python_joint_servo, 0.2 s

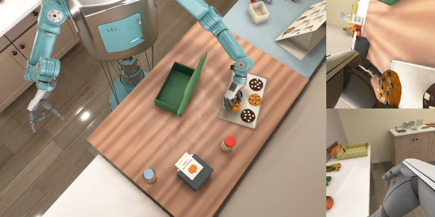R joints 23 40 0 137 3 -112 105, 452 -406 1255, 74 7 -67, 9 -100 0, 72, tips 15 -12 123, 15 105 124, 6 44 75. L joints 31 40 -17 57 82 -54 -102, 559 419 959, 47 17 -87, -37 93 -2, 43, tips 12 -6 124, 15 -85 126, 6 -45 63. Torso joints 475. Base. Camera 927 -79 2250, -35 11 -93, 35 93 -2
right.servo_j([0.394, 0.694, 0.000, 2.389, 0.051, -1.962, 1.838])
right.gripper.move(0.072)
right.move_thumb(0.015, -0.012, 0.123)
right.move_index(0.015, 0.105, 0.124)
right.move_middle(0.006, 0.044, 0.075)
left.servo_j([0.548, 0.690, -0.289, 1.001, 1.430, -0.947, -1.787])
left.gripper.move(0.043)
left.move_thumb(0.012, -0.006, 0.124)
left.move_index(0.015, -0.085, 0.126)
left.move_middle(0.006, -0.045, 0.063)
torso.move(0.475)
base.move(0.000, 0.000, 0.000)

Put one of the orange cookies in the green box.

right.servo_j([0.393, 0.694, 0.000, 2.390, 0.051, -1.963, 1.838])
right.move_index(0.015, 0.106, 0.124)
right.move_middle(0.006, 0.043, 0.074)
left.servo_j([0.405, 0.788, -0.232, 1.194, 1.470, -0.964, -1.707])
left.gripper.move(0.028)
left.move_thumb(0.013, -0.016, 0.124)
left.move_index(0.016, -0.074, 0.126)
